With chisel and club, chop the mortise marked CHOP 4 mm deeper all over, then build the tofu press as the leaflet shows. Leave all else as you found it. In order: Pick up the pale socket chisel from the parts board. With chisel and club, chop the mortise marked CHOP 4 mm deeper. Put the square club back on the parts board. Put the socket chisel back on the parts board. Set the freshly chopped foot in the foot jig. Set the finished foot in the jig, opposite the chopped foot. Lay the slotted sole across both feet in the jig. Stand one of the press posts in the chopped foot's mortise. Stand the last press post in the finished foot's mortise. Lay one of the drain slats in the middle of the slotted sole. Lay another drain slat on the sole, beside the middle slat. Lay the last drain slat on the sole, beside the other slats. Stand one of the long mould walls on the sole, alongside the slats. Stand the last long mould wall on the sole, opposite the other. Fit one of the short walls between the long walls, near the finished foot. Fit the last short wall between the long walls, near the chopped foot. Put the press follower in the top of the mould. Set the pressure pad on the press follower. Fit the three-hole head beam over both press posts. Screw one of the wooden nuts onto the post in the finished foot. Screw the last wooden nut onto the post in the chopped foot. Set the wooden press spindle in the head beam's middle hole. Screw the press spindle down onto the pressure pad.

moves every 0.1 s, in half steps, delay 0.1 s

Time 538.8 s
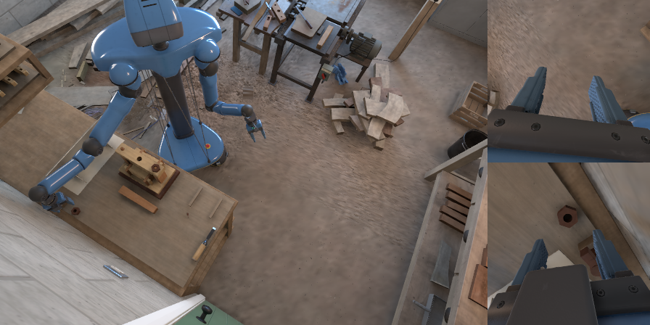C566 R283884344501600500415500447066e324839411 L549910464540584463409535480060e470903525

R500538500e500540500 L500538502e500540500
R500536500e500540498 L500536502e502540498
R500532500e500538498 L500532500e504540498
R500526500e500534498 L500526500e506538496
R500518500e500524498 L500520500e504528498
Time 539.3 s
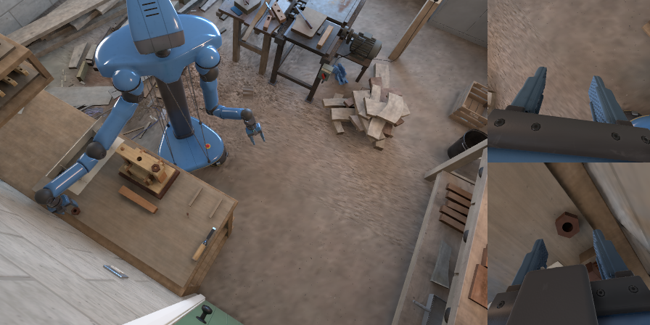C566 R283895344500600500415500447066e324852411 L549921464540584463409535480060e470916524

R500510500e500514500 L500514500e502514500
R500504500
hold
hold
hold
R500522502500500502500
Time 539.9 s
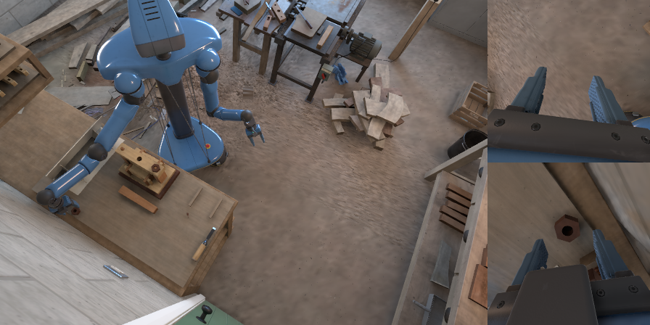C566 R283897344501600500415500447066e324854411 L549923464540584463409535480060e471918524

R502544504
R502548504
R500540500500502500500
R502534502
R502526502
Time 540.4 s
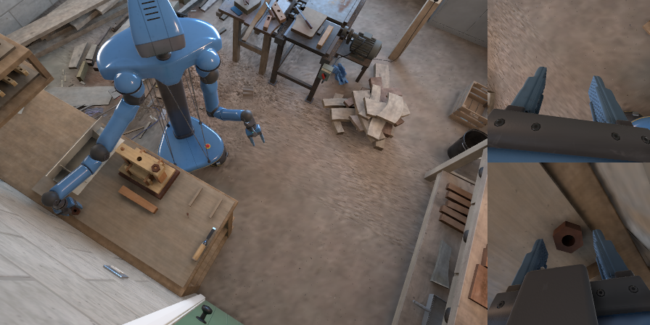C566 R283907344500600500415500448066e325859412 L549923464540584463409535480060e471918524

R500514500
R500506500
hold
R500500500500500500460
R500500500500500500460
